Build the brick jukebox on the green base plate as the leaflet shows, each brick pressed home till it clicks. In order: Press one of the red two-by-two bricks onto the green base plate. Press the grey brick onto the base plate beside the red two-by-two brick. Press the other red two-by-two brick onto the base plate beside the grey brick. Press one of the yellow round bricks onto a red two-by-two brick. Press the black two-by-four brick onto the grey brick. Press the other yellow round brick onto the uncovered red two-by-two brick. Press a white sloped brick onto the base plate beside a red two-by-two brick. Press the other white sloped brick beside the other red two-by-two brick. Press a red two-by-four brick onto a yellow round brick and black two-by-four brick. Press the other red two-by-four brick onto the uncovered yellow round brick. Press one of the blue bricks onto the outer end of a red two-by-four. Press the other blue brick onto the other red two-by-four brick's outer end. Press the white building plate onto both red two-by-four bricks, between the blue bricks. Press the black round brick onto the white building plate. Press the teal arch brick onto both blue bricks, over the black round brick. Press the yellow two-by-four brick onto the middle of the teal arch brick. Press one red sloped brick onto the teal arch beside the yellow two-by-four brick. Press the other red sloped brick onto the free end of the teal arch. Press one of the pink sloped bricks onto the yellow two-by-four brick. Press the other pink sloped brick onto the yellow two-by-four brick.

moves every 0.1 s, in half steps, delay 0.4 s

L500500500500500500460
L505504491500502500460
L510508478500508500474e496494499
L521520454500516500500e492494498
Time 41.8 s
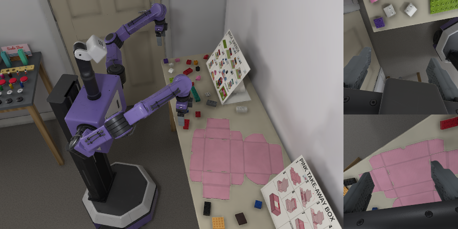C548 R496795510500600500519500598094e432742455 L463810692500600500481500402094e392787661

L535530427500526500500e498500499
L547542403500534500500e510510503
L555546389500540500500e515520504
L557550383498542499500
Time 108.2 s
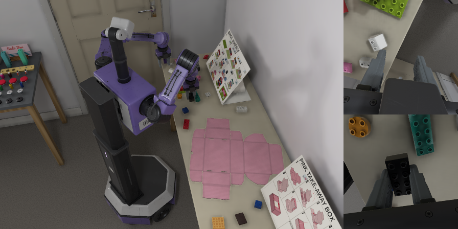C548 R507856604500600500598500519031e503739548 L465849676500600500408500461048e381792680

R479500559 L524530562
R469500587 L532544588500496500500
R460500608 L538554608500494500500e547526498
R457500620e484552570 L540556611e555530497
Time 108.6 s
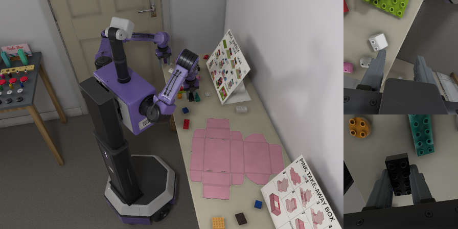C548 R507856606500600500598500519031e503739549 L466850678500600500408500461048e382792680

R456500622e485560569 L534546592e550528494
R456500622e491570567 L524532568502498499500
R457500620502498499500e492576564 L514518538
R458500613e494582559
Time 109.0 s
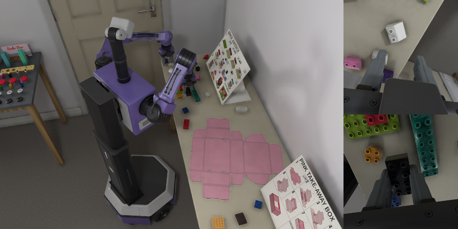C548 R501856621500600499598500519031e500745559 L472858694500600499409499458048e389796680

R466500590e496574547
R477500564 L501500502
R489500537
hold
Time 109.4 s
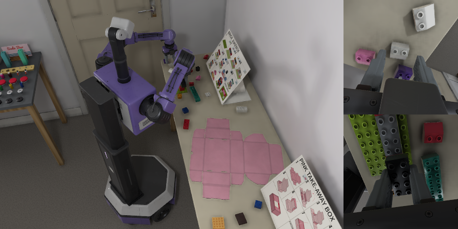C548 R494856641500600499598500520031e498757570 L475862702500600500409500458048e395798679

hold
L500500500
hold
hold
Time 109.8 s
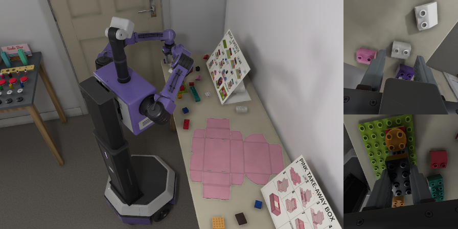C548 R491856650500600499598500520031e497764574 L475862702500600500409500457048e395798679

hold
R501504497500502500500
R502512495
R502520495
R501526497
R500526500e512524504
R501522502e514524503
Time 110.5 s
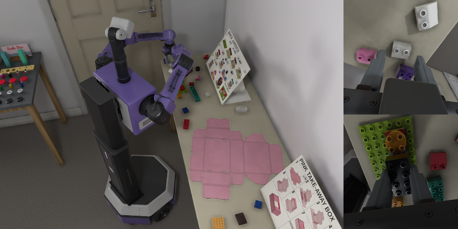C548 R491856650500600500598500519031e497765574 L475862702500600500409500457048e395798679

R501514502
R500510500
R500508500
R498508501
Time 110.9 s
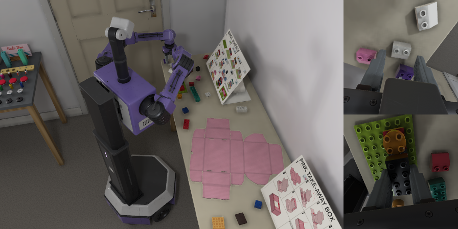C548 R491860649500600500598500519031e499768575 L475862702500600500409500457048e395798679

R500510500
R500514500
R499518498
R499522498
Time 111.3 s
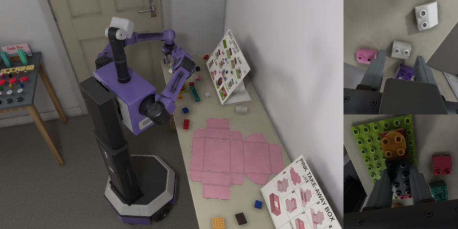C548 R491862649500600500598500519031e500769575 L475862702500600500409500457048e395798679

R499524498
R499526498
hold
hold
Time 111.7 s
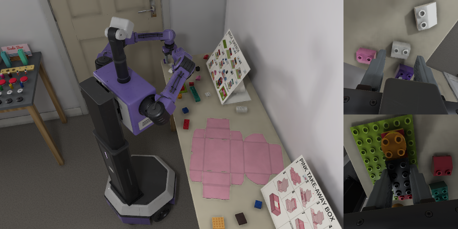C548 R491862650501600500598499519031e500770575 L475862702500600500409500457048e395798679

R499510498
R499502498
R499500498
R499500498498500501517
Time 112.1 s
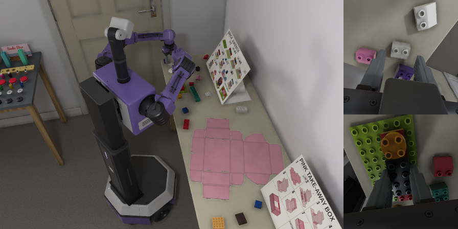C548 R491863650501600500598499519031e500770575 L475862702500600500409500457048e395798679

hold
hold
hold
R500496500
R500484500
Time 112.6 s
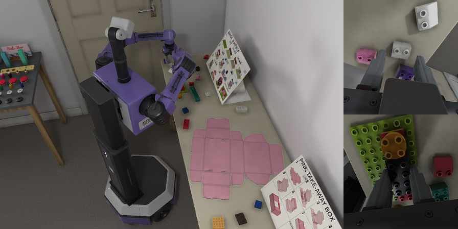C548 R491863649500600500598500519045e500770575 L475862702500600500409500457048e395798679

R499466498500502500500
R499442481500508500500
R498432458501514502500
R497458425501526502500e523424445
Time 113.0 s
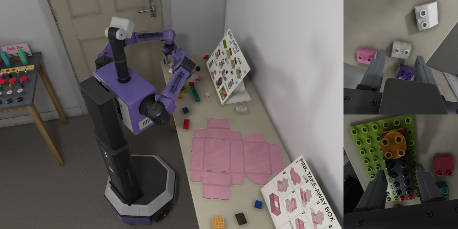C548 R491862649500600499598500519048e500770575 L475862703500600500409500457048e395798679

R496500398500536500500e527432441
R496536380500540500500e526446444
R496550380500540500500
R496546402498534501500
